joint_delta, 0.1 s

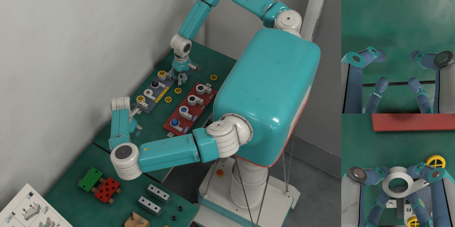R joints 93 37 -112 98 94 -52 36, 432 -133 840, 0 1 -100, 77 64 0, 35, tips 0 -24 123, 25 0 123, 0 24 122, -23 0 122. L joints 68 57 -78 98 -98 75 -87, 464 261 866, 0 0 -100, -80 -60 0, 46, tips 0 30 123, 30 0 123, 0 -30 123, -30 0 123. Torso joints 469. Base. Camera -232 948 2415, 32 -46 -83, -86 -50 -6

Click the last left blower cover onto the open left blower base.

R527442536509509466442485t500524488i469500481m500470483r529500484 L500500500500500500500501t500500500i500500500m500500500r501500500 B500500500
